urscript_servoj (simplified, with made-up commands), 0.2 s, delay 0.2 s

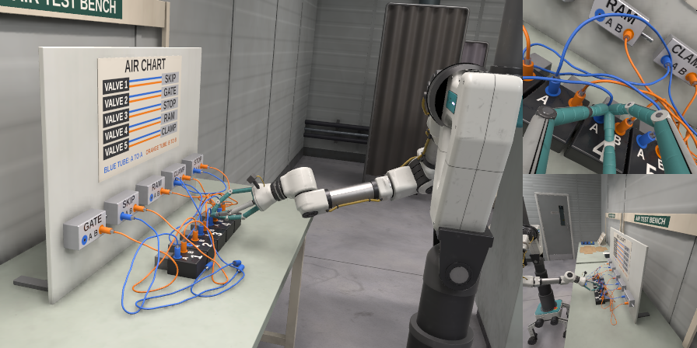R joints -8 52 -18 102 -6 -24 147, 623 -431 79, 88 1 -47, 2 -100 2, 0, tips 0 -9 198, 3 1 201, -3 1 196. Torso joints 485. Base. Camera 183 948 607, 21 -94 -26, -97 -23 7
servoj([-0.1452, 0.8999, -0.3143, 1.7794, -0.0965, -0.4126, 2.5609])
rq_move(255)
set_thumb([0.000, -0.009, 0.198])
set_index([0.003, 0.001, 0.201])
set_middle([-0.003, 0.001, 0.196])
set_torso([0.485])
set_base([0.000, 0.000, 0.0000])

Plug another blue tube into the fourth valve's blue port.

servoj([-0.1479, 0.9146, -0.3138, 1.7993, -0.0864, -0.4291, 2.5636])
rq_move(253)
set_thumb([0.000, -0.002, 0.196])
set_index([-0.012, -0.007, 0.194])
set_middle([0.002, -0.001, 0.195])
set_base([0.000, 0.000, 0.0002])
